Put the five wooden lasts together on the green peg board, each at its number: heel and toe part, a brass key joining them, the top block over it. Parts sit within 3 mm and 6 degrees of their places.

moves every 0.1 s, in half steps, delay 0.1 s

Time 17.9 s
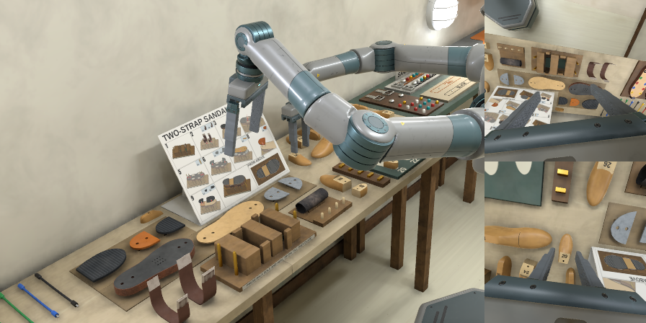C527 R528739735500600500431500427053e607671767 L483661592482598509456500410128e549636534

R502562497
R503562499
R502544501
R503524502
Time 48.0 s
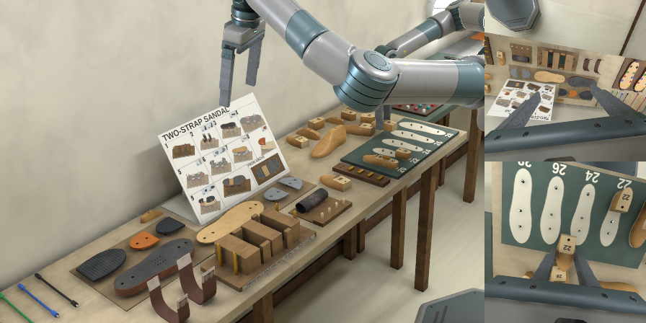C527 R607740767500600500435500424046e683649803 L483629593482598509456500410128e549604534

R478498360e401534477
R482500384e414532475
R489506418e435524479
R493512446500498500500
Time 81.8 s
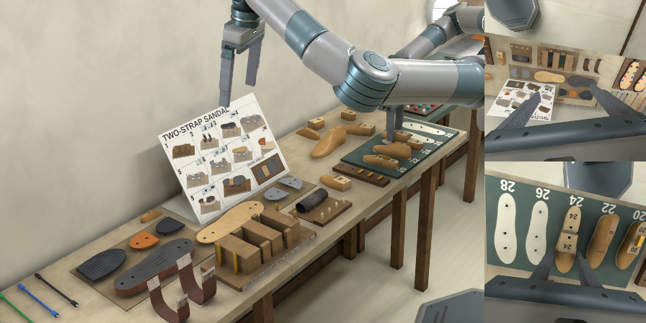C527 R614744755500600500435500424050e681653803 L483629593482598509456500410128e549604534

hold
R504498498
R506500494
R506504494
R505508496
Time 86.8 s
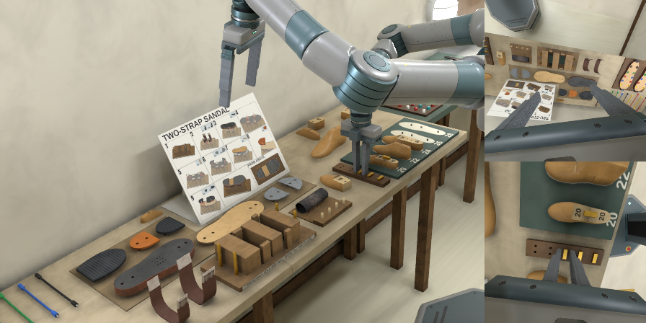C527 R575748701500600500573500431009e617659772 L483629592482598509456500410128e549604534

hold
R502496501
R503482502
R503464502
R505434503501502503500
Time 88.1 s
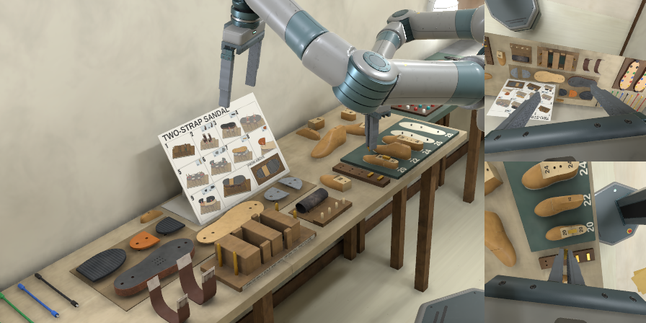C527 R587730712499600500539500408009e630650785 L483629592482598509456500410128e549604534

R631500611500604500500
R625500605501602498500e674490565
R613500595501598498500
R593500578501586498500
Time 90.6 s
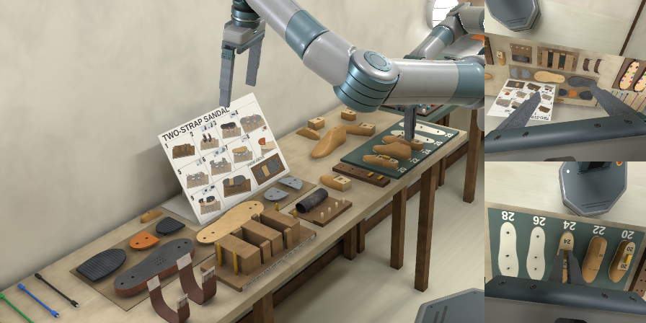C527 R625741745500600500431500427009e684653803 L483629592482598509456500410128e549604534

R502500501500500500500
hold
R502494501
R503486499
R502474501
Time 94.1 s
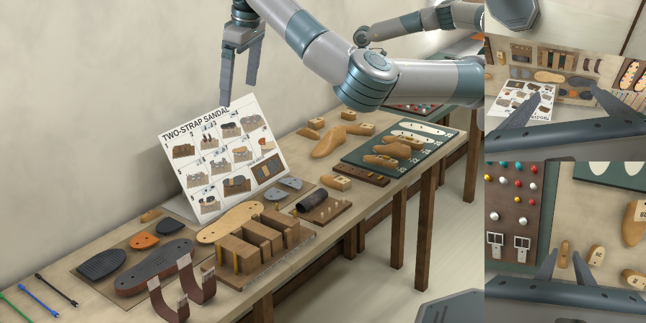C527 R600740839500600500433500426040e674648803 L483629593482598509456500410128e549604534

R501520498
R500542500
R501558498
R502556501
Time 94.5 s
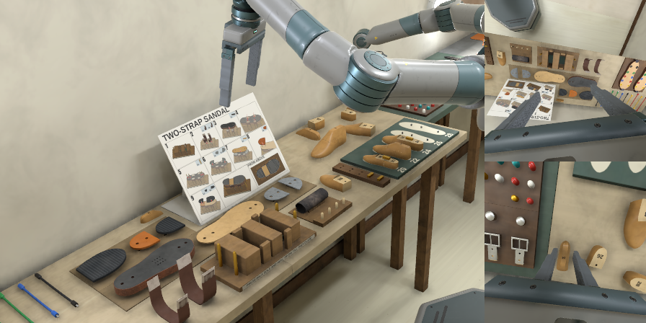C527 R600744838500600500433500426040e673649803 L483629593482598509456500410128e549604534

R503540499
R503522499
hold
R503500499500500500496
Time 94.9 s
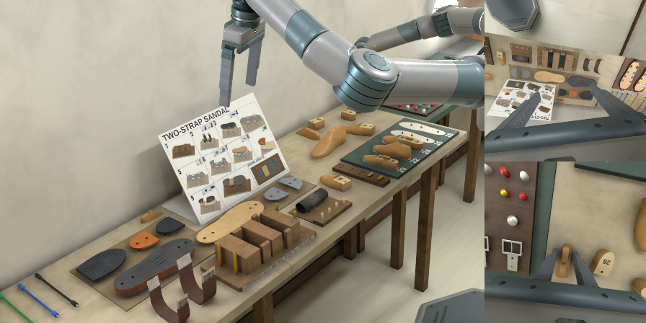C527 R600751839500600500433500426040e671653801 L483629593482598509456500410128e549604534

R501498498
R501498498500500500496
hold
R501498498500500500496
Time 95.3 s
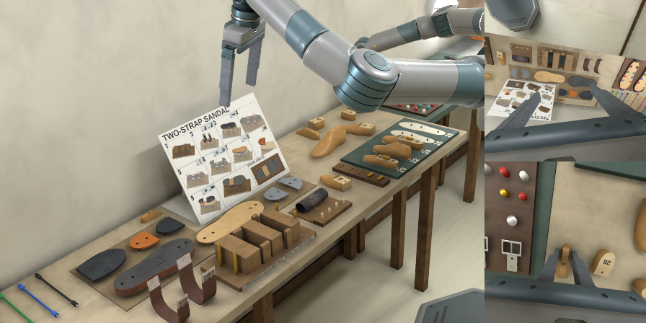C527 R600752839500600500433500426032e671653801 L483629593482598509456500410128e549604534

hold
R501498498500500500496
hold
R503494499500500500496
R502482497
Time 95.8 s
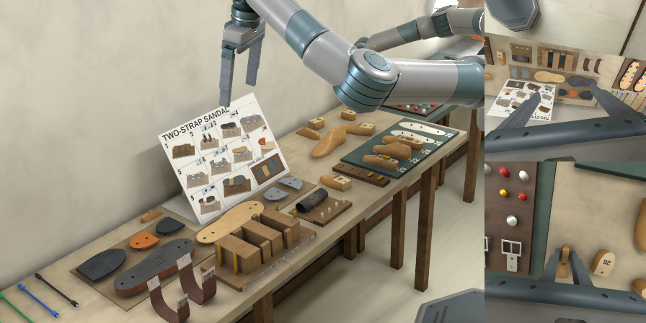C527 R600752839500600500433500426028e671654801 L483629593482598509456500410128e549604534

R504464493
R509436475
R516416456
R523420428
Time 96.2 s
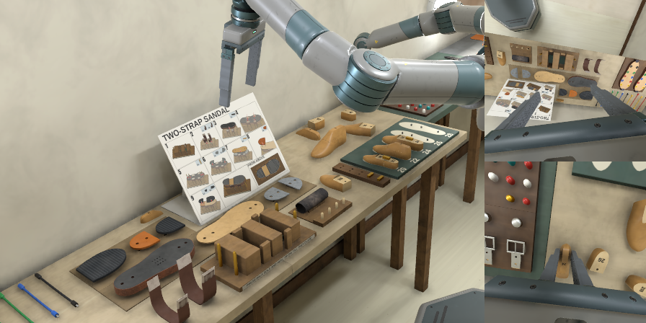C527 R600745836500600500433500426028e673651802 L483629593482598509456500410128e549604534

R533442401e562466510
R540470370498502499500e564474507
R546488350
R551498334
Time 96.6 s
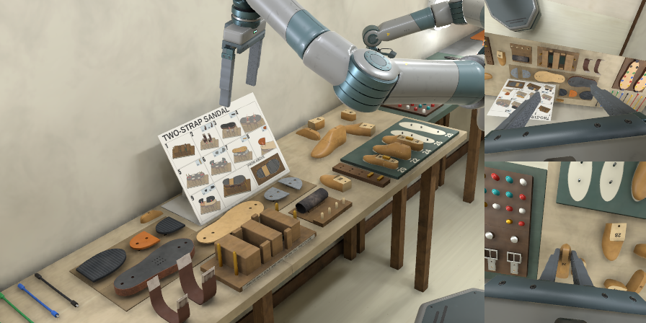C527 R606735819500600501432501426028e686644804 L483629593482598509456500410128e549604534

R553498326497502501500
R555500323
R558500322497504498500
R555500323497504498500
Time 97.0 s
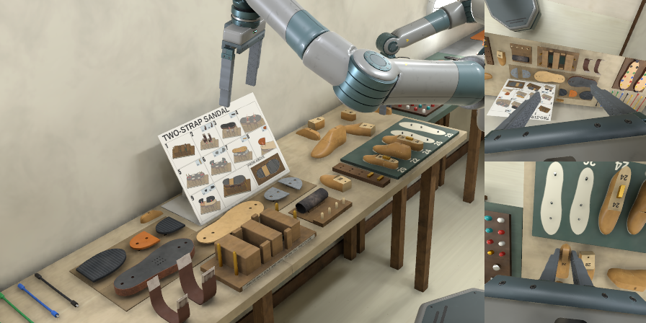C527 R615735789499600501432500427028e695643804 L483629593482598509456500410128e549604534

R554500324e481512500
R551500334
R548500346498502499500
R542500371
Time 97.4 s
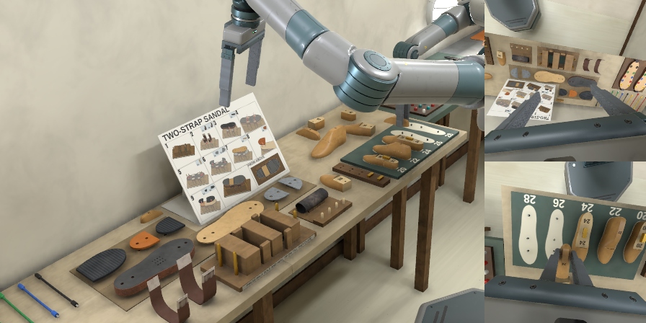C527 R624735759500600501430500428028e694645804 L483629593482598509456500410128e549604534

R533502396
R523504428
R516506451
R510508476
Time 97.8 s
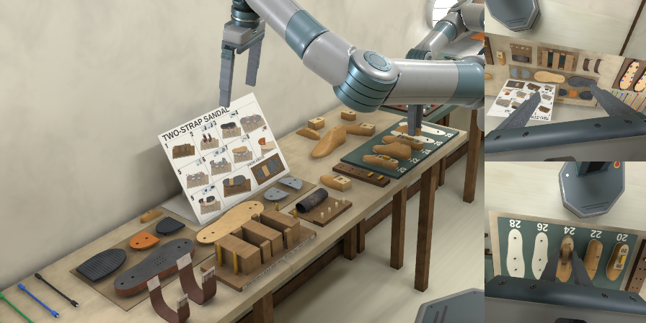C527 R629736742500600501430500429028e686651803 L483629593482598509456500410128e549604534

R506510490
R504510498
hold
R500502500
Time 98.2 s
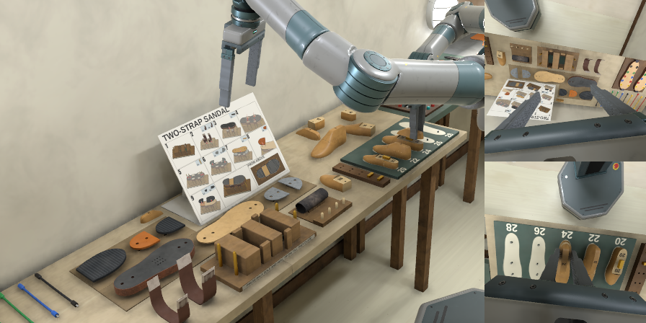C527 R630737740500600500430500429028e684653803 L483629593482598509456500410128e549604534

hold
hold
R503500499
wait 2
R503504499499502502500
R503510499500504500500
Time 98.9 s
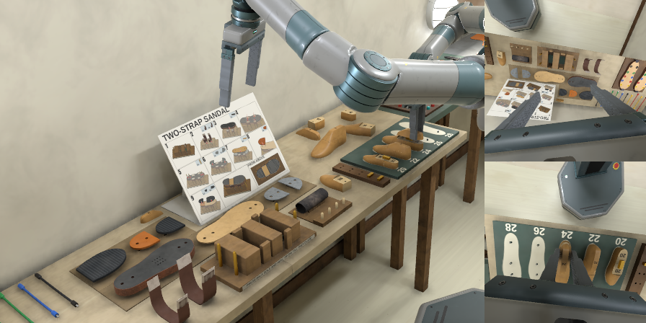C527 R630738740500600500430500429028e684653803 L483629593482598509456500410128e549604534

R504516498
R504518498500502500500
R504516498
R502512501
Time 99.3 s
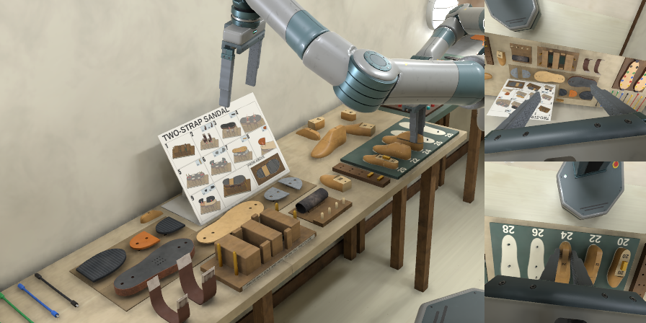C527 R630741740500600500428500430028e684654803 L483629593482598509456500410128e549604534

hold
hold
hold
hold
R500502500500500500512
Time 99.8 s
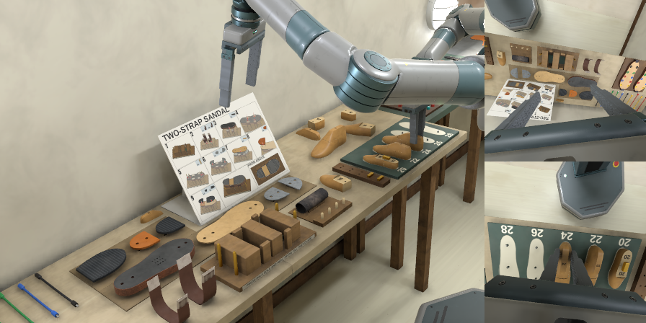C527 R630742740500600500428500430028e684655802 L483629592482598509456500410128e549604534

hold
hold
R503498499
R503490499
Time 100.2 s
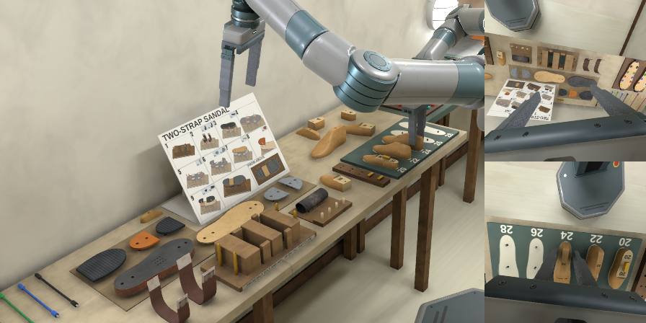C527 R630742740500600500428500430040e684655802 L483629593482598509456500410128e549604534

R503474499
R502454501
R501432503
R494432513
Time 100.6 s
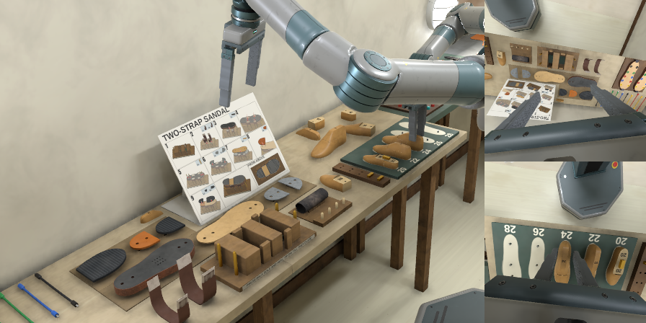C527 R630737740500600500428500430040e685653803 L483629593482598509456500410128e549604534

R485448528
R473474551500500500503e513466506
R460490576500502500500
R443496604500502500505
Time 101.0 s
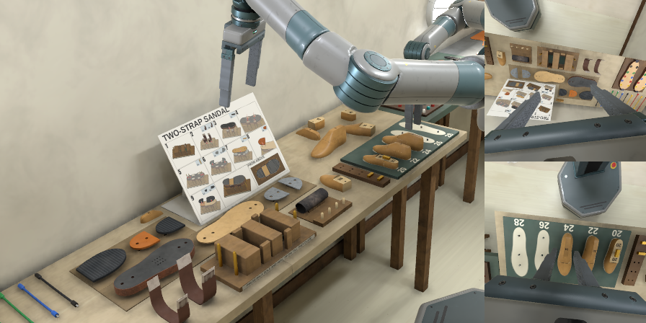C527 R627729746500600500428500430043e687648804 L483629592482598509456500410128e549604534

R430498626500502500500
R422498642500502500506
R416498652502504501500
R415498657502504501504
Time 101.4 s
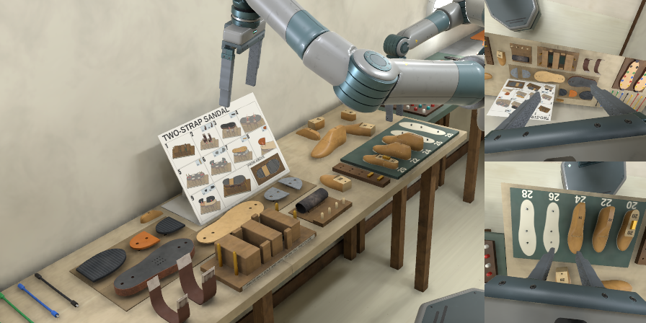C527 R614729768501600499427500431054e689644804 L483629593482598509456500410128e549604534

R412500657502504501500
R413500656502504501500e443496498
R415502654
R421506644503502502500
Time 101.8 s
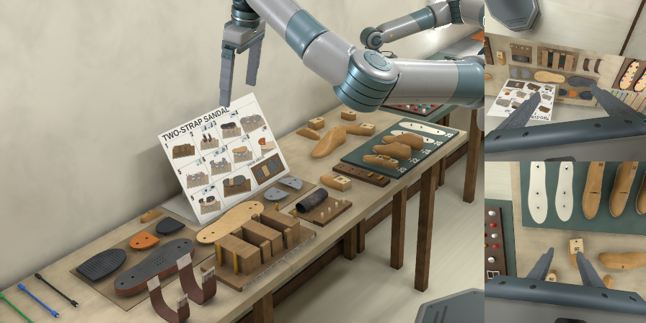C527 R598729796501600499426500433058e683643804 L483629593482598509456500410128e549604534

R431520627503502502500
R443532601
R457544577503502502500
R471544550
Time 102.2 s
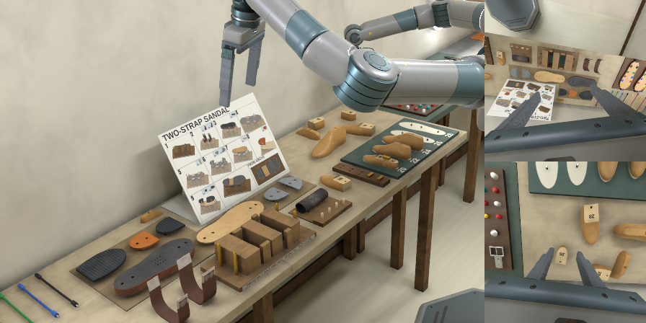C527 R586733817500600498425499434058e670645803 L483629593482598509456500410128e549604534

R485536528
R493522512
hold
hold
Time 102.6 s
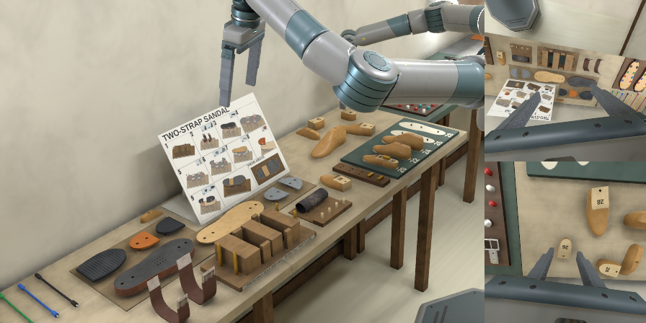C527 R583739822500600499425499434058e663649801 L483629593482598509456500410128e549604534

hold
R503522499500502500500
R503544502
R503562499500502500500
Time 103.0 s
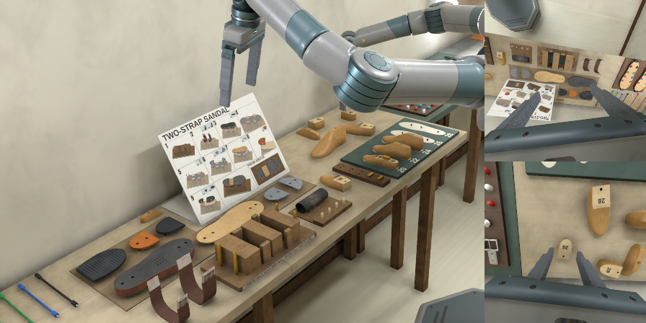C527 R583741823500600500424500435058e663649800 L483629593482598509456500410128e549604534

R502562501
R501544498
R503524499
hold
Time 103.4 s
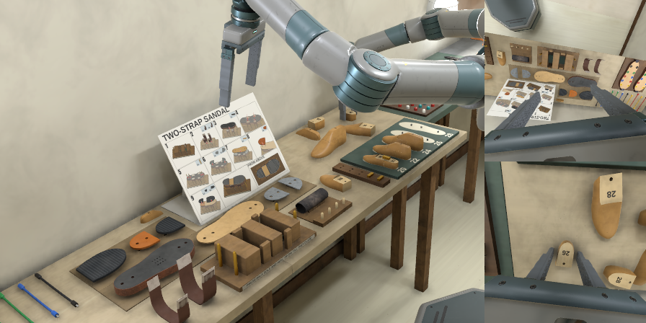C527 R583751823500600499424500435058e661654799 L483629593482598509456500410128e549604534

R503500499500500500460
R501498498500500500460
R501498498500500500460
R500498500500500500490
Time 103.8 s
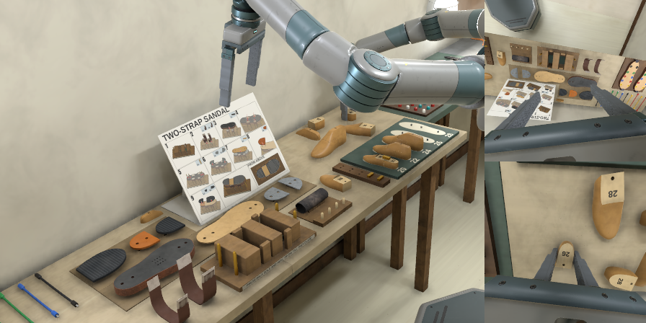C527 R583751823500600500424500435040e660655799 L483629593482598509456500410128e549604534

R501496498500500500490
R507484493500500500490
R515468483
R532446468
R547434451500498500500
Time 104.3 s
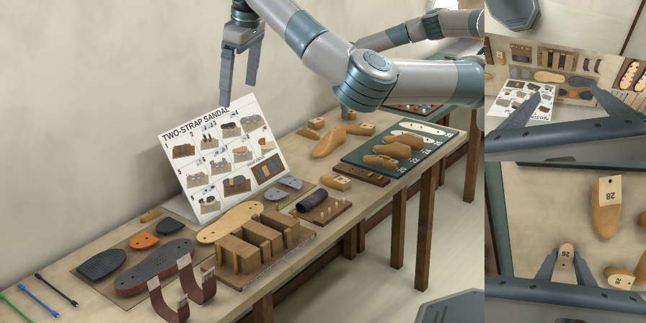C527 R584749822500600500424500435040e662654799 L483629593482598509456500410128e549604534

R565446429500496500500
R580466413e581472517
R597486393498494499500e590476513
R609494377498494499500
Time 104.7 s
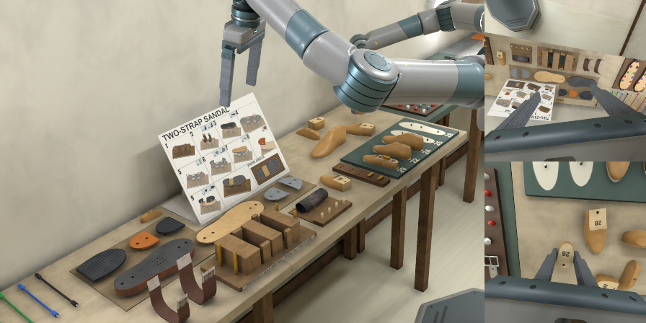C527 R594740811500600501425500434040e676648803 L483629593482598509456500410128e549604534

R620500367497492498500
R623500362497492498500
R624500363497492498500
R621498365498492499500
